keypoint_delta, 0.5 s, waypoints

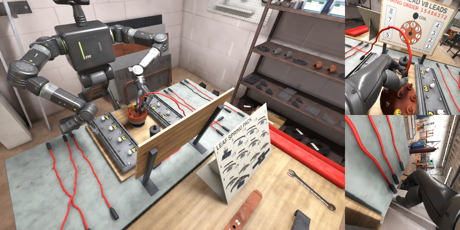R -536 715 610, -43 77 47, -74 0 -68, 17, tips 15 25 124, 15 70 126, 6 44 75, -10 40 67, -21 39 60. L -148 597 682, -28 63 -73, -92 6 40, 2, tips 17 -35 124, 16 -60 126, 7 -45 63, -10 -43 56, -22 -41 51. Base. Camera 764, 3 68 73, 100 -5 0

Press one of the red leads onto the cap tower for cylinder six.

R500501499504499503497499497t500500500i500500499m500500500r500500500l500500500 L500516501500500499492501502t503466483i506536480m500500500r499500500l501500500 B500500500
